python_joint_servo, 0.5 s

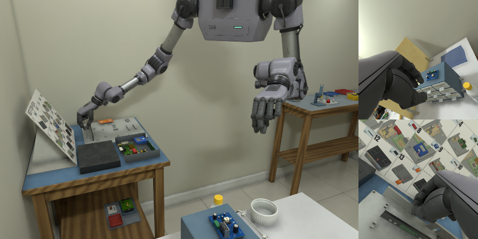R joints -4 34 67 15 -29 32, 419 -607 65, 6 -4 -100, 86 -50 7, 0, tips 14 40 124, 21 54 125, 5 53 126, -12 42 56, -28 39 52. L joints -15 11 132 1 -60 1, 437 316 292, 35 14 -93, -94 10 -33, 18, tips 15 -30 124, 22 -64 126, 5 -63 125, -11 -40 66, -27 -38 60. Torso joints 639. Base. Camera 1126 532 566, -75 -56 -34, -60 80 1
right.servo_j([-0.068, 0.600, 1.169, 0.262, -0.512, 0.563])
right.gripper.move(0.000)
right.move_thumb(0.014, 0.040, 0.124)
right.move_index(0.021, 0.054, 0.125)
right.move_middle(0.005, 0.053, 0.126)
right.move_ring(-0.012, 0.042, 0.056)
right.move_little(-0.028, 0.039, 0.052)
left.servo_j([-0.266, 0.187, 2.302, 0.009, -1.040, 0.013])
left.gripper.move(0.018)
left.move_thumb(0.015, -0.030, 0.124)
left.move_index(0.022, -0.064, 0.126)
left.move_middle(0.005, -0.063, 0.125)
left.move_ring(-0.011, -0.040, 0.066)
left.move_little(-0.027, -0.038, 0.060)
torso.move(0.639)
base.move(0.000, 0.000, 0.000)

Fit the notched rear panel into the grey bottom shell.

right.servo_j([-0.190, 0.514, 1.543, 0.048, -0.767, 0.742])
right.move_thumb(0.017, 0.062, 0.115)
right.move_index(0.020, 0.045, 0.121)
right.move_middle(0.005, 0.042, 0.120)
right.move_ring(-0.012, 0.043, 0.055)
right.move_little(-0.027, 0.040, 0.051)
left.servo_j([-0.265, 0.185, 2.301, 0.008, -1.041, 0.011])
left.move_thumb(0.015, -0.030, 0.125)
left.move_index(0.022, -0.064, 0.125)
base.move(0.000, 0.000, 0.001)
